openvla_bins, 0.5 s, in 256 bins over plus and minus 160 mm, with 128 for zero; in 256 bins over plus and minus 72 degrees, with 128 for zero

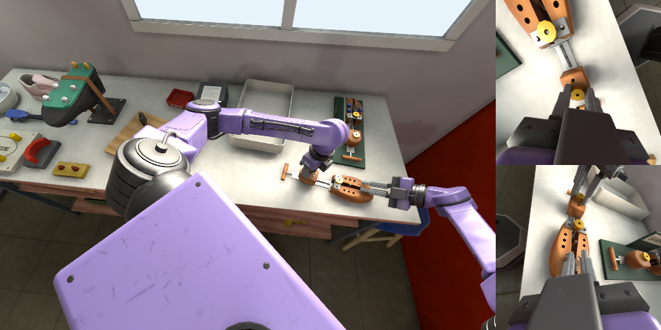R 396 72 695, -71 -12 69, 10 -99 -7, 13. L 213 22 719, 0 48 88, -78 55 -30, 30. Base. Head 48 61. Camera 701, 0 -48 -88

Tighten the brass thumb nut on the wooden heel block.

128 128 128 128 128 128 38 128 128 128 129 77 36 81 128 128 128 128 128
